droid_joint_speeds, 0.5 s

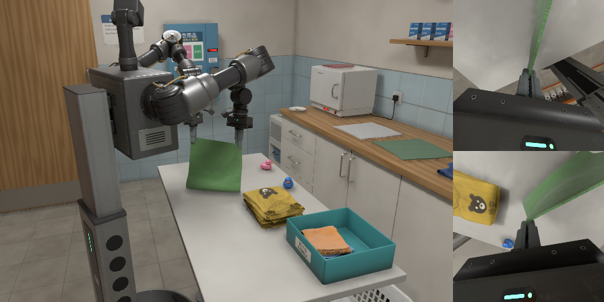R joints 107 2 -115 90 -69 24 163, 496 -55 1031, -12 -6 -99, -25 97 -3, 3. L joints 116 16 -124 130 -48 9 141, 369 123 1031, -12 -8 -99, -83 -54 14, 3. Torso joints 814. Base. Camera -433 -1229 1533, 56 76 -34, 80 -60 -2

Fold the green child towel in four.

[-0.07, -0.26, -0.15, -0.55, -0.08, 0.23, -0.18, 1.00, -0.06, 0.14, -0.08, -0.23, 0.00, 0.14, -0.34, 1.00, 0.001, 0.000, 0.000, 0.000]
